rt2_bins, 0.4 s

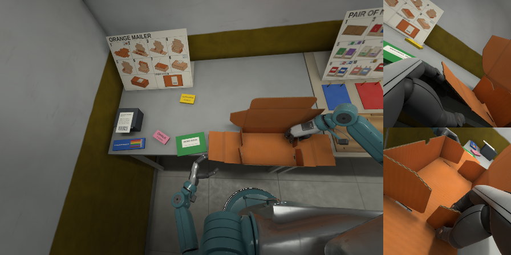R 411 -81 836, -12 1 -99, 3 100 1, 0, tips 16 39 123, 21 51 125, 3 51 123. L 298 278 835, 38 -91 -18, -92 -36 -13, 43, tips 15 -17 125, 21 -76 125, 4 -75 125. Base. Camera 149 251 1648, 37 16 -91, 5 -99 -15

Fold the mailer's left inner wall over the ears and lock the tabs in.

0 128 128 128 128 128 128 255 128 128 128 128 128 128 128 128 128 132 121 154 152 86 96 138 128 128 128 128 128 128 128 128 128 128 128 128
